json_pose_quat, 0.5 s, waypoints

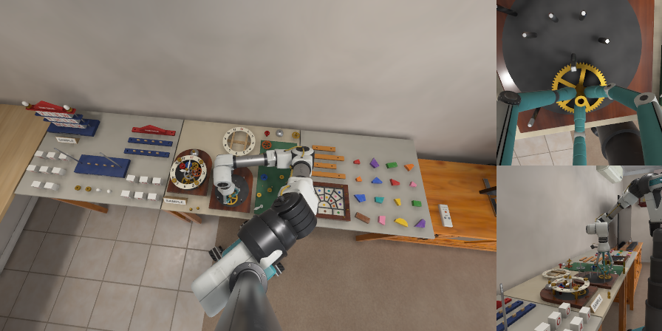R 321 -151 63, -5 0 -100, -99 -10 5, 12, tips 0 -11 199, 11 8 200, -10 7 200. Base. Head -39 67. Camera 21 -45 1228, 30 -24 -92, -62 -78 0
{"arm": {"position": [0.321, -0.151, 0.063], "rotation": [0.017, 0.743, -0.669, -0.018], "gripper": 0.012, "thumb": [0.000, -0.011, 0.199], "index": [0.011, 0.008, 0.200], "middle": [-0.010, 0.007, 0.200]}, "base": [0.000, 0.000, 0.000], "head": [-0.674, 1.170]}

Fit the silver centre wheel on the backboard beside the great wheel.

{"arm": {"position": [0.333, -0.215, 0.134], "rotation": [0.015, 0.743, -0.669, -0.017], "gripper": 0.026, "thumb": [0.000, -0.018, 0.199], "index": [0.016, 0.010, 0.199], "middle": [-0.017, 0.010, 0.199]}, "head": [-0.666, 1.167]}
